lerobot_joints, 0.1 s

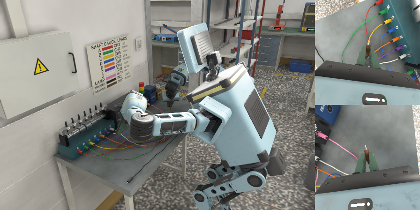R joints 145 19 -115 114 -95 90 -37, 487 -134 72, 30 -40 -87, -79 -62 1, 12. L joints 143 62 -105 117 -109 97 -75, 518 384 128, 30 40 -87, 79 -61 -1, 12. Torso joints 323. Base. Camera -271 1226 829, 48 -76 -44, -85 -52 -3
{"right_j1.pos": 145.3, "right_j2.pos": 18.9, "right_j3.pos": -115.0, "right_j4.pos": 113.9, "right_j5.pos": -94.8, "right_j6.pos": 90.3, "right_j7.pos": -37.0, "right_grip.pos": 11, "left_j1.pos": 143.4, "left_j2.pos": 62.1, "left_j3.pos": -105.4, "left_j4.pos": 117.5, "left_j5.pos": -108.8, "left_j6.pos": 96.8, "left_j7.pos": -75.4, "left_grip.pos": 11, "t1.pos": 323.0, "forward.pos": 0.0, "left.pos": 0.0, "turn_left.pos": 0.0}

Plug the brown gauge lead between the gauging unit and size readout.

{"right_j1.pos": 145.5, "right_j2.pos": 21.5, "right_j3.pos": -115.5, "right_j4.pos": 112.9, "right_j5.pos": -98.3, "right_j6.pos": 87.1, "right_j7.pos": -46.3, "right_grip.pos": 0, "left_j1.pos": 143.7, "left_j2.pos": 55.0, "left_j3.pos": -105.6, "left_j4.pos": 115.3, "left_j5.pos": -107.3, "left_j6.pos": 94.2, "left_j7.pos": -76.9, "left_grip.pos": 0, "t1.pos": 324.0, "forward.pos": 0.0, "left.pos": 0.0, "turn_left.pos": 0.0}
